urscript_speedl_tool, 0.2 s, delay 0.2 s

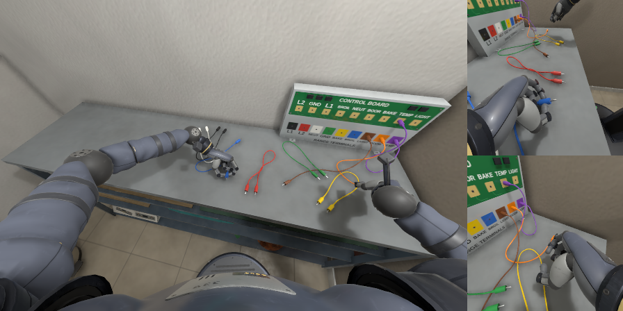R 470 504 269, -2 82 57, 100 0 3, 13, tips 17 27 106, 17 67 108, 7 43 74, -10 40 66, -22 39 59. L -28 575 336, 14 82 -56, -97 1 -23, 1, tips 17 -37 105, 20 -60 107, 7 -45 62, -10 -43 55, -22 -42 50. Base. Head -2 52. Camera 596, 0 79 62, 100 0 0

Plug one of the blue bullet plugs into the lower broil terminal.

speedl(in_tool([0.000, 0.000, 0.000, 0.00, 0.00, 0.00]), a=5) # right
rq_move(220) # right
set_thumb([0.000, 0.000, 0.000]) # right
set_index([0.000, 0.000, 0.000]) # right
set_middle([0.000, 0.000, 0.000]) # right
set_ring([0.000, 0.000, 0.000]) # right
set_little([0.000, 0.000, 0.000]) # right
speedl(in_tool([-0.003, -0.003, 0.014, 0.00, 0.00, 0.00]), a=5) # left
rq_move(255) # left
set_thumb([0.000, 0.000, 0.000]) # left
set_index([0.000, 0.000, 0.000]) # left
set_middle([0.000, 0.000, 0.000]) # left
set_ring([0.000, 0.000, 0.000]) # left
set_little([0.000, 0.000, 0.000]) # left
set_base([0.000, 0.000, 0.00])
set_head([0.00, 0.00])
